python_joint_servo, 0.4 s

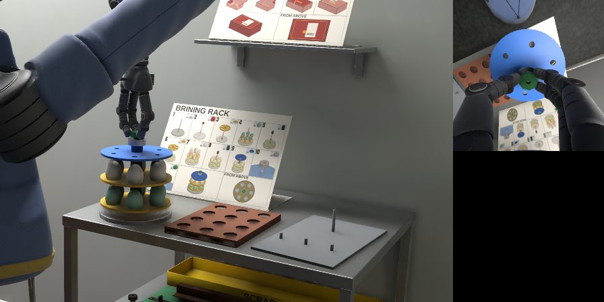R joints 125 1 -98 109 -70 30 109, 542 229 1040, 0 2 -100, -3 100 2, 25, tips 0 -27 176, 15 18 177, -15 23 178. Torso joints 564. Base. Camera -305 -1405 1358, 56 80 -20, 82 -57 4
arm.servo_j([2.186, 0.014, -1.717, 1.894, -1.214, 0.524, 1.902])
arm.gripper.move(0.025)
arm.move_thumb(0.000, -0.027, 0.176)
arm.move_index(0.015, 0.018, 0.177)
arm.move_middle(-0.015, 0.023, 0.178)
torso.move(0.564)
base.move(0.000, 0.000, 0.000)

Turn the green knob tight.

arm.servo_j([2.200, 0.010, -1.726, 1.894, -1.206, 0.531, 2.058])
arm.gripper.move(0.010)
arm.move_thumb(0.000, -0.010, 0.170)
arm.move_index(0.015, 0.007, 0.173)
arm.move_middle(-0.015, 0.007, 0.173)
torso.move(0.563)
